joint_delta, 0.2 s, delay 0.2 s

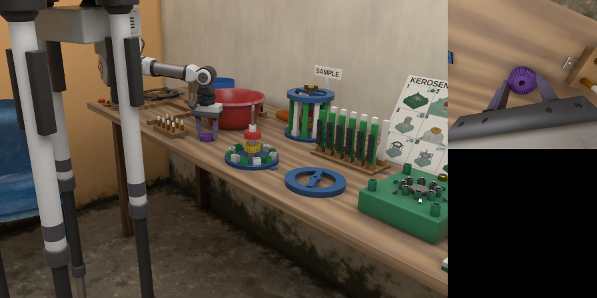R joints -56 85 101 129 101 84 94, 603 -54 23, 0 0 -100, -22 98 0, 53. Torso joints 645. Base. Camera -674 -963 558, 78 51 -35, 55 -84 0

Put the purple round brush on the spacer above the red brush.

R496525456512454519499490
